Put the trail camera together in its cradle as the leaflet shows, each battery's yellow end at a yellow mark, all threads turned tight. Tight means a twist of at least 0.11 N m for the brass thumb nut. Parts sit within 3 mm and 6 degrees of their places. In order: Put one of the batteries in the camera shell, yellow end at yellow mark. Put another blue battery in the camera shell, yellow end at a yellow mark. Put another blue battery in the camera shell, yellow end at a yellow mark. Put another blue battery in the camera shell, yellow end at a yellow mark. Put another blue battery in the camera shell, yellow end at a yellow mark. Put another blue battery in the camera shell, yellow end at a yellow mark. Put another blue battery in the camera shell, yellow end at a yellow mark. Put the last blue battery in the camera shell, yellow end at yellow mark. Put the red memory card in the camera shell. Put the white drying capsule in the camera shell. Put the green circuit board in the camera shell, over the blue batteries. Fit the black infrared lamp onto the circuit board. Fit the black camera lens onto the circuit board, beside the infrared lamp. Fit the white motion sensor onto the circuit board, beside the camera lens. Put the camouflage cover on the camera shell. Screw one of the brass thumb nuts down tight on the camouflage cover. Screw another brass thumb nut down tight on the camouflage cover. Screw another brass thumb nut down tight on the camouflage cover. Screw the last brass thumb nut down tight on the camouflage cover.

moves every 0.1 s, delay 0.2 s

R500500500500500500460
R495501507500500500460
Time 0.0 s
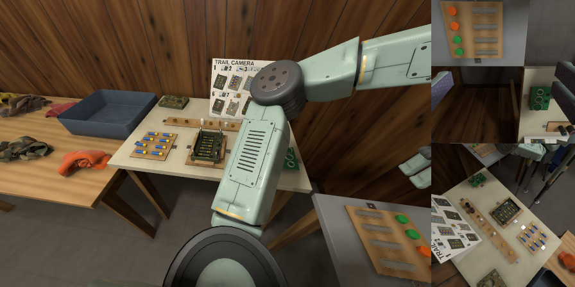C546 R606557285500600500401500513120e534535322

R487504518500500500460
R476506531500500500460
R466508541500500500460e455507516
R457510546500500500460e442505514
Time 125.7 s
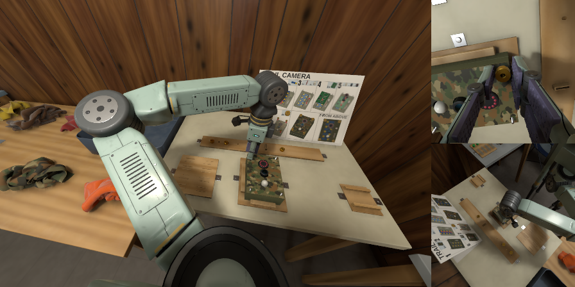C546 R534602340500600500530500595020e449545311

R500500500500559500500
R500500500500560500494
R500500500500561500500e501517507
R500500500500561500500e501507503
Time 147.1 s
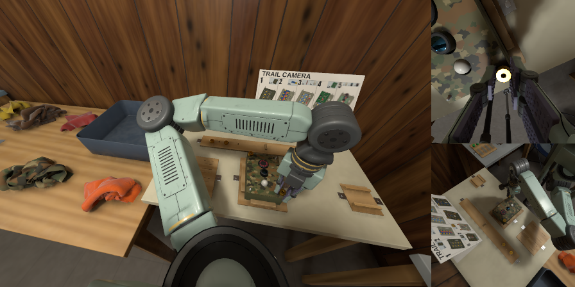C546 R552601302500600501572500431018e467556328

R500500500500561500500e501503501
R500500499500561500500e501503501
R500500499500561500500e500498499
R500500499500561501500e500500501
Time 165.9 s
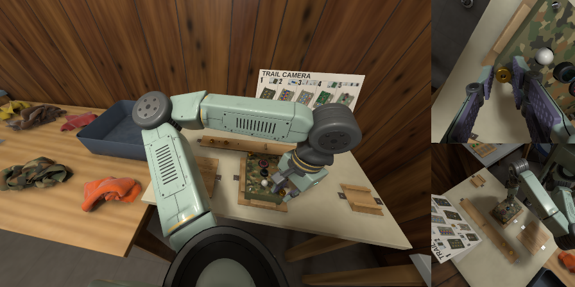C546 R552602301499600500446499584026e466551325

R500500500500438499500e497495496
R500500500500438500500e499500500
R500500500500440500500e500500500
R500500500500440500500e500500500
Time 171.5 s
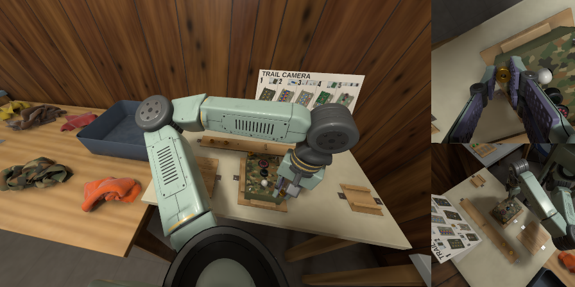C546 R552602301500600500418500558017e466556327

R499499500500511500500e500503501
R500500500500508500500e499497499
R500500500500500500500e500500500
hold
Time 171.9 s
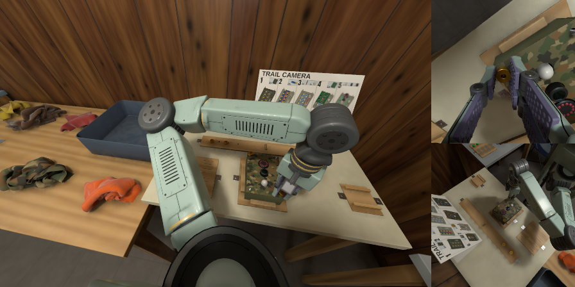C546 R552602301500600500427500569018e467557328

hold
hold
hold
R500500500500506500500
R500500500500511500500e499498499
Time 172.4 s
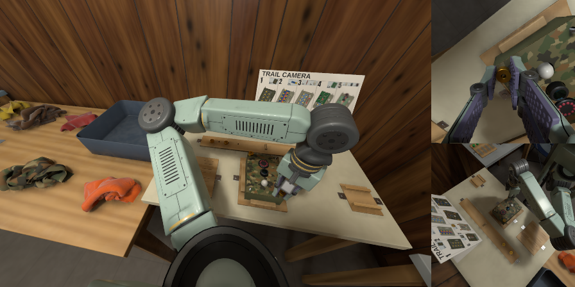C546 R552602301500600500427500569017e467557328

R500500500500509500500
hold
hold
R500499500500500500510
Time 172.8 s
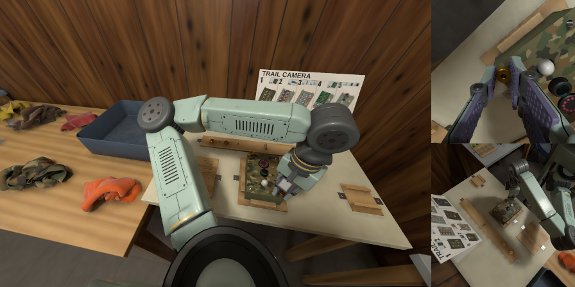C546 R552602301500600500435500576018e467557328

hold
hold
hold
R500499500
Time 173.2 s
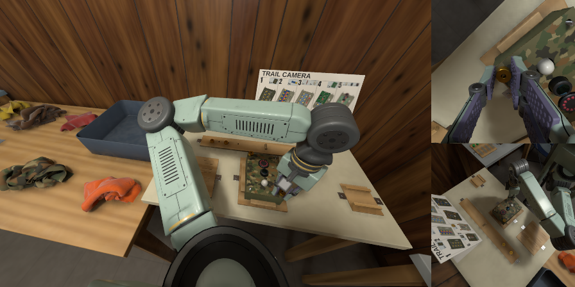C546 R552602301500600500435500576023e467557328

R500491500500498500500
R498482503500492500500
R490477517500478500500
R481478534500464500500e470482478
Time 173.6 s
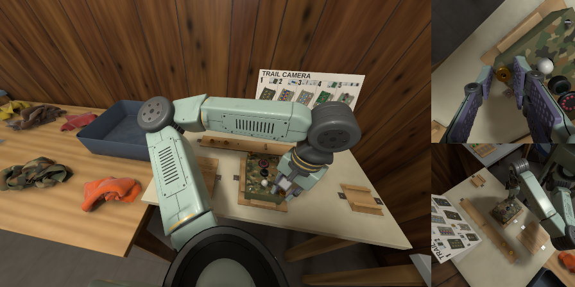C546 R552600301500600500434500575028e467556327

R473488547500455500500
R469499553500452500500
R468507554500451500500
R469508555500451501500
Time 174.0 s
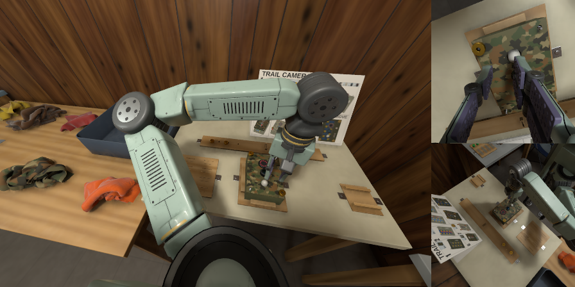C546 R545592314500600500408500538028e456550320

R469507555501451501500
R468507556501451501500
R468508555501451500500e493490488
R468509556501451500500
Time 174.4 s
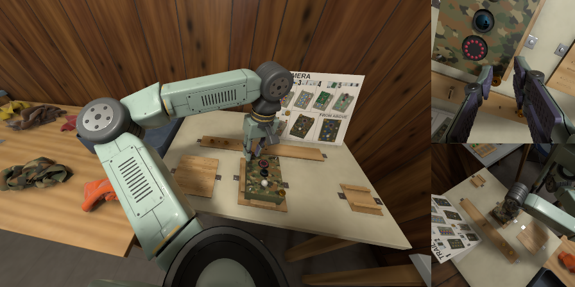C546 R531595337500600499405500468028e446549311

R469513554501451500500
R472518549501454501500
R482522532501465501500
R492522515501478501500
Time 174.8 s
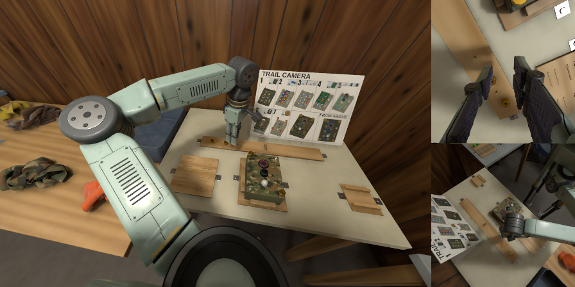C546 R517599359501600499450499414028e444546307

R498518505501489500500
R501510501
R500505500
R500501500
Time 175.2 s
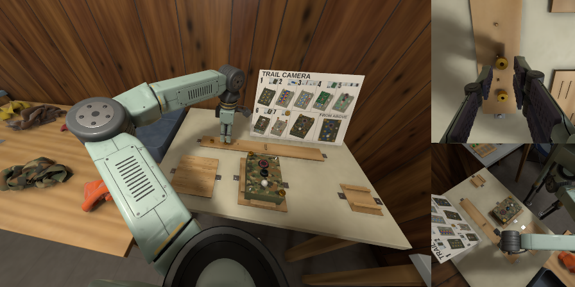C546 R512607368500600499484499401028e445548309

hold
hold
R501506500
R501512501
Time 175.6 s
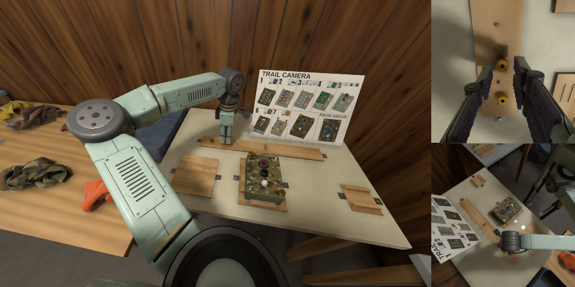C546 R512608368500600500485500401028e444548309

R501515501500501500500
R501514500
R500509499
R500505500501500500486
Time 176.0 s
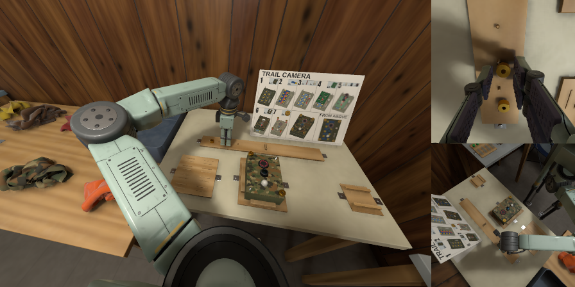C546 R512613368500600500484500401028e444550309

hold
R500501500
hold
R500499500
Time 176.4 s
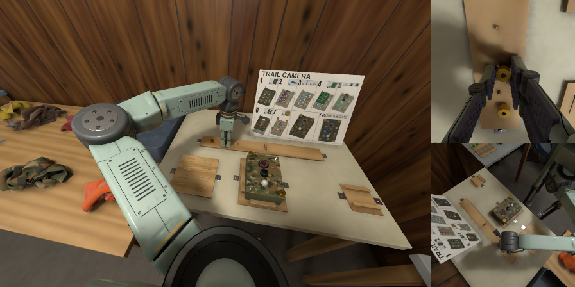C546 R513615368500600501484501401019e444551309

R500492500499497500494
R501483499500492500500
R505472496500477500500e503493500
R510464493500461500500e505488499
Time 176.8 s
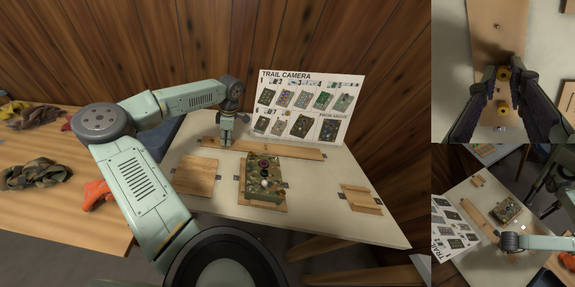C546 R513613368500600500487500401018e444551309

R518463488500451500500e509488502
R524466483500448500500e513483502
R530470478499446500500e514486505
R532474476499447500500e516483504
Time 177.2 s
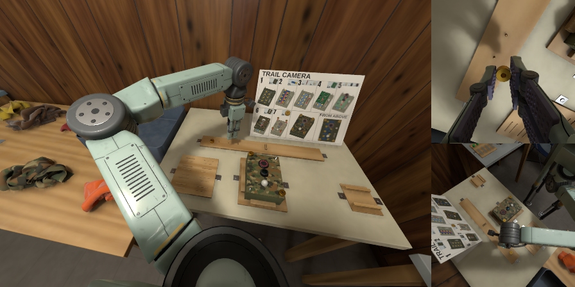C546 R518598364500600501543501410018e446546309

R534479475500447500500e517487507
R534482476500448500500e517491509
R534483476500449499500e518492509
R534484476500450499500e520493509
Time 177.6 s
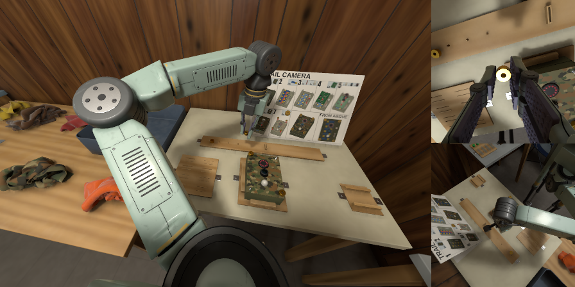C546 R532588354499600501594501466018e453539311

R535486474500449499500e522495511
R536489474499448500500e524493511
R533501476499449500500e523504516
R530513478500448499500e521518521
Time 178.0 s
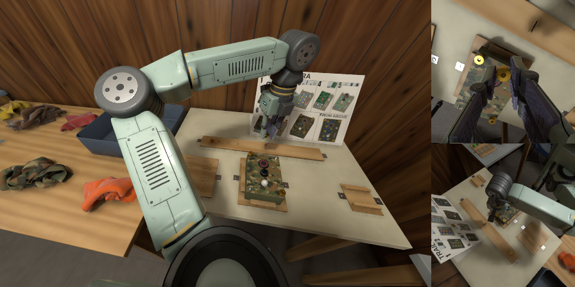C546 R547581344500600501592500538018e461536315

R520521486500459499500e512520517
R509520493500473499500e505511508
R502515498500486500500e499504502
R500510500500495500500
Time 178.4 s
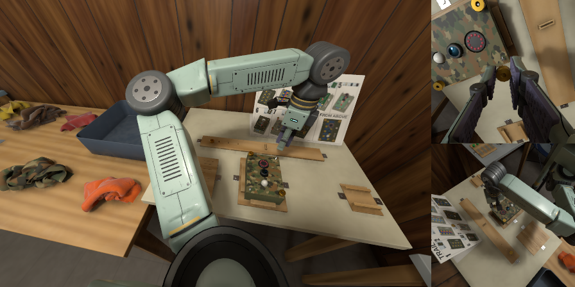C546 R558587337499600501550500587018e469540322

R500505501
hold
hold
R499504500
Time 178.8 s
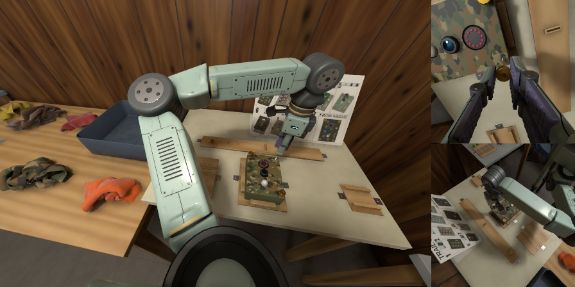C546 R558591336500600501543500590018e469541323

R499510500
R499516500
R500520500
R500518500
R500513500
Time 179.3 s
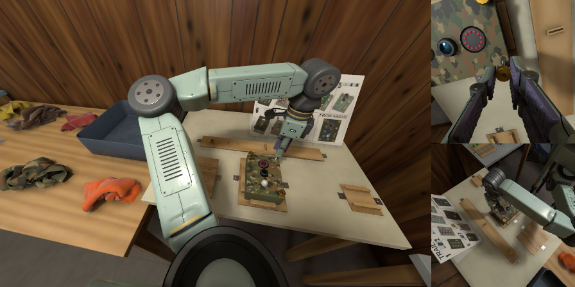C546 R558595336499600501543500590018e469543323

R500508500
R500504500500504500500
R500501500500524500500
R500501500500547500500
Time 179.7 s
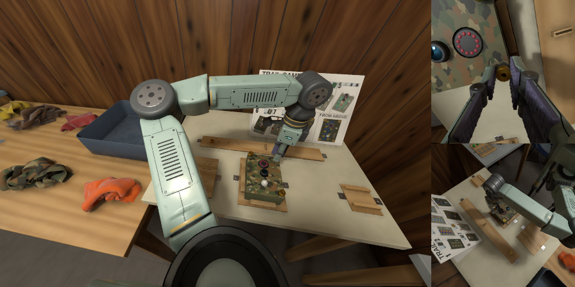C546 R558601336500600501543500590018e468545324

R500501500499558500500e502526510
R500501500499561500500
R500501500500562500500e502515505
R500501500500561500500e500503501
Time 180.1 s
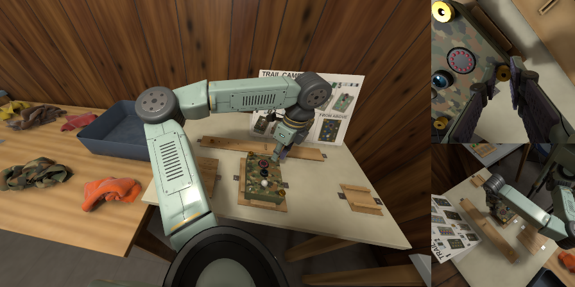C546 R558601337500600500585500553018e469551327

R500501500500562500500
R500501500500561500500e500500500
R500501500500560500500e501500500
R500501500500561500500e499495498
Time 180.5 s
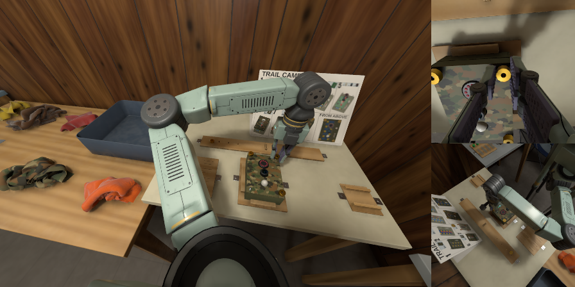C546 R558601337500600500594500466018e469556329

R500501500500562501500
R500501499500561501500e501499500
R500501499500562500500e502503501
R500501499499562500500e499498499
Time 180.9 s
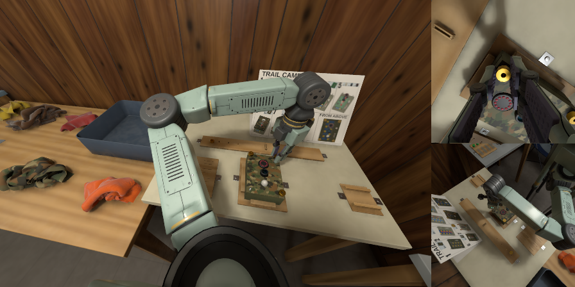C546 R558601337500600501534501406018e469555328

R500501500499561501500e500499500
R500501499500560501500e501502501
R499501499500562500500e500501500
R499501500500561500500e500501500
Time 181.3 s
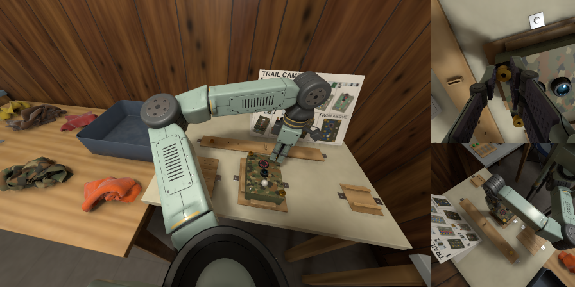C546 R558601337500600500447500415018e469555328

R499501500500562501500e499497499
R499500500500561501500
R499500500500561501500e500497499
R500500500500562501500
